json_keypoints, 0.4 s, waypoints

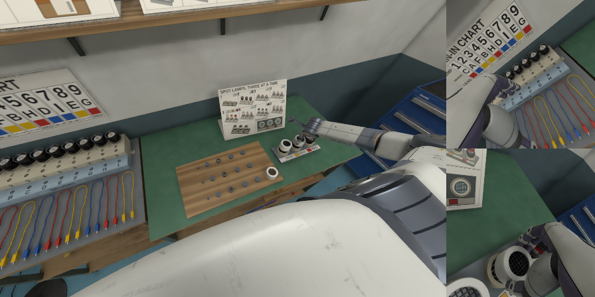R 440 -624 92, 1 -1 -100, 50 -87 1, 51, tips 14 14 124, 24 80 125, 5 80 125, -10 43 56, -22 42 51. L 413 469 401, 0 0 -100, -100 0 0, 96, tips 15 12 123, 21 -106 124, 4 -106 125, -13 -107 122, -28 -104 102. Base. Head -22 55. Camera 117 -27 745, 53 -21 -82, -37 -93 0
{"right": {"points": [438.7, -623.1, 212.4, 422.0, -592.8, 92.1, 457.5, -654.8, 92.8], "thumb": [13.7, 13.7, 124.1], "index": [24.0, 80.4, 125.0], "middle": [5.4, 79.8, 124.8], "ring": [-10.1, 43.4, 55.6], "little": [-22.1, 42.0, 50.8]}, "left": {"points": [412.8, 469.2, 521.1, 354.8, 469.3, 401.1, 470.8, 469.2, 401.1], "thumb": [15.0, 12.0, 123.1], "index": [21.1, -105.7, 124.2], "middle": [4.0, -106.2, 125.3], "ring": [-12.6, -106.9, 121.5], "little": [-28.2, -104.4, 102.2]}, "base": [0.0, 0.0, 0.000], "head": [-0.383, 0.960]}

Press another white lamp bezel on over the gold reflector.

{"right": {"points": [438.7, -623.0, 214.4, 417.1, -584.2, 94.0, 462.3, -663.0, 94.7], "thumb": [14.6, 0.3, 123.3], "index": [24.1, 91.8, 125.1], "middle": [5.4, 91.2, 125.0], "ring": [-10.1, 42.4, 57.6], "little": [-22.1, 41.0, 51.8]}, "left": {"points": [412.5, 469.6, 520.8, 354.4, 469.6, 400.8, 470.4, 469.5, 400.8]}, "base": [0.0, 0.2, 0.000], "head": [-0.382, 0.959]}
